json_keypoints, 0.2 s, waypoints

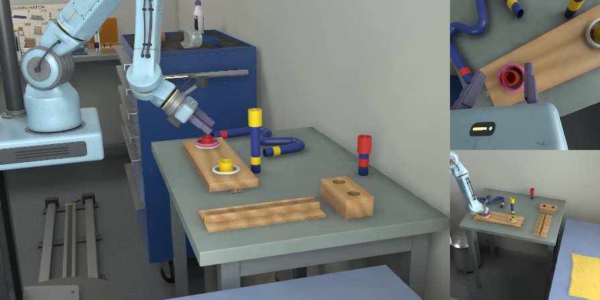R 434 -289 75, 71 -25 -65, -31 -95 2, 72. Base. Camera 141 -1644 461, 23 92 -30, 97 -25 -3
{"arm": {"points": [348.5, -259.4, 153.6, 448.5, -245.4, 74.1, 420.1, -332.9, 76.1]}, "base": [0.0, 0.0, 0.000]}

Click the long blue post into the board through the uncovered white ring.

{"arm": {"points": [372.1, -260.8, 193.8, 468.4, -266.5, 115.3, 444.0, -326.7, 116.7]}, "base": [0.0, -0.2, 0.000]}
